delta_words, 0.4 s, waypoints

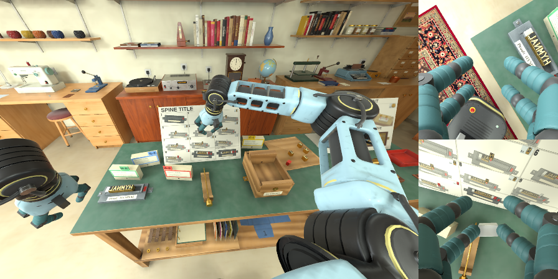R -7 341 501, -16 89 44, 93 -2 37, 32, tips 19 -24 131, 19 24 131, -19 17 131, -19 -18 130. L -382 358 181, -42 88 21, 45 0 90, 32, tips 19 24 131, 19 -24 131, -19 -24 131, -19 24 131. Base. Head -30 39. Camera 579, 0 63 78, 100 0 0

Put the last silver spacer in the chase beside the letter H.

R left 125 down 51 near 58 ccw 28 tipleft 1 close 1t500500500i500500499m500485495r500514494 L right 1 tipaway 0 close 1i500500500m500500500r500500500 B500500500
